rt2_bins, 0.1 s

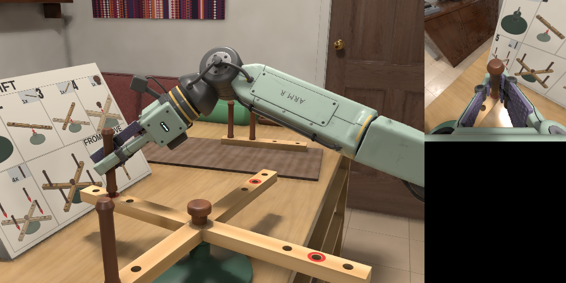R 729 557 150, 56 59 -58, 74 -68 1, 14. Base. Camera 172 966 400, 60 -74 -31, -78 -63 0

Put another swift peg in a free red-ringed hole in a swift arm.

0 128 128 126 128 128 128 255 128 128 128
